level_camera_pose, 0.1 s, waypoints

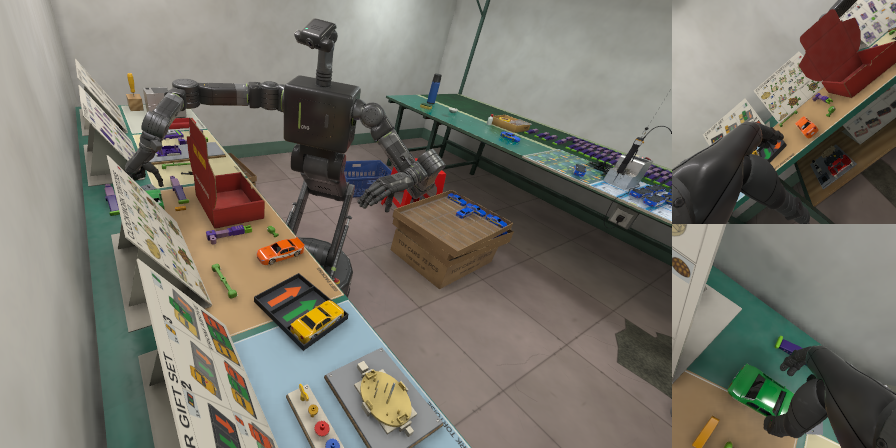R -582 644 1099, 20 97 10, -86 23 -45, 69, tips 15 5 124, 24 88 126, 6 88 125, -10 40 66, -21 39 60. L 196 559 992, -34 93 -15, 84 37 40, 96, tips 15 12 123, 21 -106 124, 4 -106 125, -13 -107 122, -28 -104 102. Base. Camera 720, 7 54 84, 99 -12 0
R355661525520597510414523455069t500500500i500500500m500500500r500500500l500500500 L549640498466593485584537540096t500500500i500500500m500500500r500500500l500500500 B500500500

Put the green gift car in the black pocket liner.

R355663525520597510413523455068r500500499 B500499500
